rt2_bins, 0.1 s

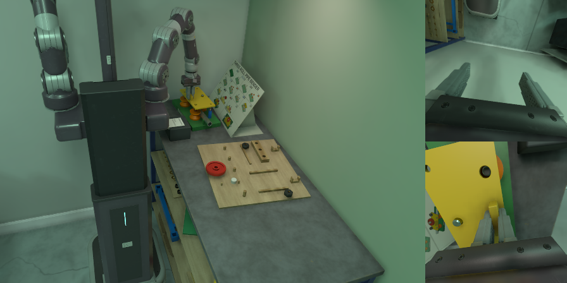R 363 -448 128, 0 0 -100, -11 99 0, 14. L 387 207 366, 0 0 -100, 0 100 0, 94. Base. Camera -1322 80 1082, 76 -31 -58, -32 -94 8

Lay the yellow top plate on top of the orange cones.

0 128 128 126 128 128 128 255 128 128 128 128 128 128 0 128 128 128
